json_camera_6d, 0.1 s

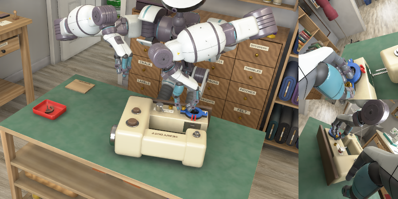R -122 -121 1482, -9 85 51, 61 45 -65, 5, tips 22 40 153, 24 77 155, 9 54 93. L 147 28 1410, -6 85 52, -99 2 -16, 20, tips 21 -38 153, 34 -79 154, 9 -78 154. Base. Camera 874, 8 -85 -52
{"right": {"position": [-0.122, -0.121, 1.482], "rotation": [0.784, -0.258, 0.565, 0.615, 0.452, -0.647], "gripper": 0.005, "thumb": [0.022, 0.040, 0.153], "index": [0.024, 0.077, 0.155], "middle": [0.009, 0.054, 0.093]}, "left": {"position": [0.147, 0.028, 1.410], "rotation": [0.145, 0.522, -0.840, -0.988, 0.024, -0.155], "gripper": 0.020, "thumb": [0.021, -0.038, 0.153], "index": [0.034, -0.079, 0.154], "middle": [0.009, -0.078, 0.154]}, "base": [0.000, 0.000, 0.000]}

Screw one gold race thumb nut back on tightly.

{"right": {"position": [-0.122, -0.121, 1.481], "rotation": [0.784, -0.258, 0.565, 0.615, 0.452, -0.647], "gripper": 0.005, "thumb": [0.022, 0.040, 0.153], "index": [0.023, 0.077, 0.155], "middle": [0.009, 0.054, 0.092]}, "left": {"position": [0.147, 0.028, 1.411], "rotation": [0.145, 0.522, -0.841, -0.988, 0.024, -0.155], "gripper": 0.020, "thumb": [0.021, -0.037, 0.153], "index": [0.034, -0.081, 0.154], "middle": [0.009, -0.074, 0.154]}, "base": [0.000, 0.000, 0.000]}
